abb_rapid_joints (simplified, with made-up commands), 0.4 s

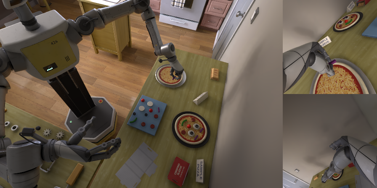R joints 56 40 -21 83 -84 46 -128, 708 -38 1345, -10 98 -17, 99 10 2, 104, tips 9 -10 133, 25 112 135, 7 113 135, -11 113 131. L joints 40 96 -87 97 29 -10 77, 544 625 918, 2 0 -100, -100 -10 -2, 0, tips 18 -39 122, 19 -62 123, 7 -47 76, -11 -44 68. Torso joints 803. Camera 917 -65 1831, -40 37 -84, 67 74 0
T_ROB_R: MoveAbsJ [56.0,39.8,-21.0,83.2,-83.9,45.8,-128.5], v10, fine, tool0;
T_ROB_R: g_MoveTo 103.7;
T_ROB_R: Set_thumb [8.8,-9.9,133.1];
T_ROB_R: Set_index [24.9,112.2,134.9];
T_ROB_R: Set_middle [6.5,112.7,135.4];
T_ROB_R: Set_ring [-11.4,113.1,131.4];
T_ROB_L: MoveAbsJ [40.2,95.7,-86.5,97.4,28.7,-9.9,76.8], v10, fine, tool0;
T_ROB_L: g_MoveTo 0.0;
T_ROB_L: Set_thumb [17.8,-39.3,121.9];
T_ROB_L: Set_index [19.0,-62.5,123.3];
T_ROB_L: Set_middle [6.7,-46.9,76.3];
T_ROB_L: Set_ring [-10.7,-43.7,67.6];
Set_torso [803.3];

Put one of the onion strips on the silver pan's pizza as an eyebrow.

T_ROB_R: MoveAbsJ [55.9,39.8,-20.9,83.2,-83.8,45.8,-128.5], v10, fine, tool0;
T_ROB_L: MoveAbsJ [35.2,93.6,-83.0,93.1,26.3,-7.5,78.1], v80, fine, tool0;
T_ROB_L: g_MoveTo 0.2;
T_ROB_L: Set_thumb [17.8,-41.2,121.4];
T_ROB_L: Set_index [19.5,-61.1,123.3];
T_ROB_L: Set_middle [6.7,-46.9,76.2];
T_ROB_L: Set_ring [-10.7,-43.7,67.5];
